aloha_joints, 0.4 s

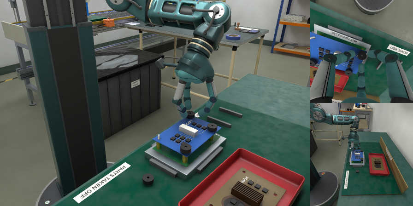R joints -33 28 58 -37 -104 -67, 466 178 92, 0 0 -100, -12 99 0, 37, tips 0 -27 152, 24 14 152, -23 13 152. Torso joints 825. Base. Camera 928 -242 428, -75 49 -46, 55 84 0
[-0.583, 0.491, 1.016, -0.638, -1.809, -1.165, 0.25, 0.000, -0.027, 0.152, 0.024, 0.014, 0.152, -0.023, 0.013, 0.152, 0.825, 0.000, 0.000, 0.000]

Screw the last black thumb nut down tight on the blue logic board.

[-0.446, 0.450, 1.142, -0.690, -1.741, -1.395, 0.25, 0.000, -0.027, 0.152, 0.024, 0.014, 0.152, -0.023, 0.013, 0.152, 0.825, 0.000, 0.000, 0.000]
